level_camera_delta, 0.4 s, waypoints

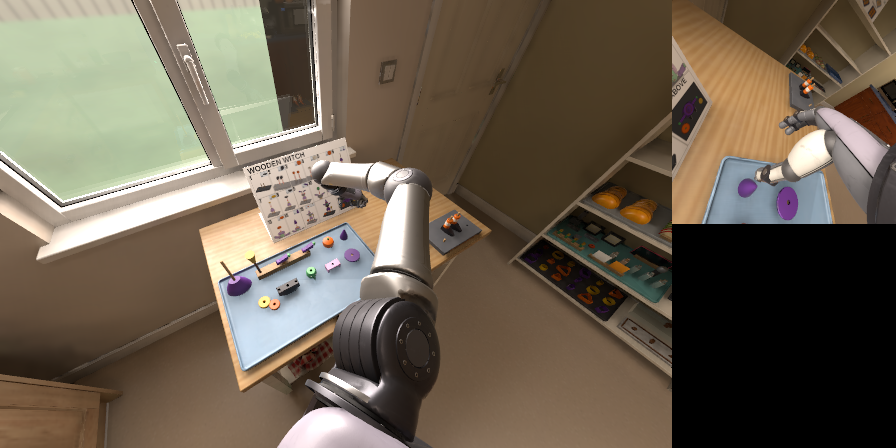R 55 568 592, -2 99 15, 100 1 7, 63, tips 13 1 105, 20 76 106, 5 77 105, -8 34 55. Base. Head -61 49. Camera 720, 0 75 66, 100 0 0

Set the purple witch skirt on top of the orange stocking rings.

R415481444479451493499t500500500i500500500m500500500r500500500 B500500500 E501500
